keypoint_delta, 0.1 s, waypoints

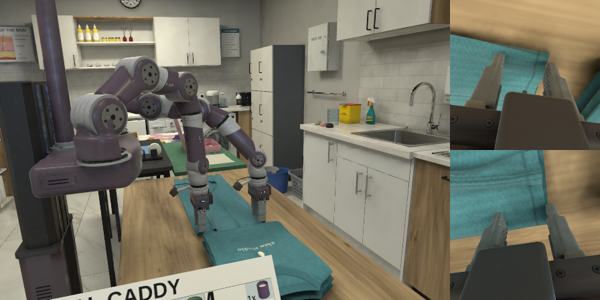R -107 512 1041, -1 100 -1, 29 -1 -96, 50. L 110 511 1105, 1 100 -1, 28 -1 -96, 50. Base. Camera 1346, -1 22 97, 100 4 0

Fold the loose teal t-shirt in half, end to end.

R500513503500501500500501500 L499513502499502501501500502 B500500500
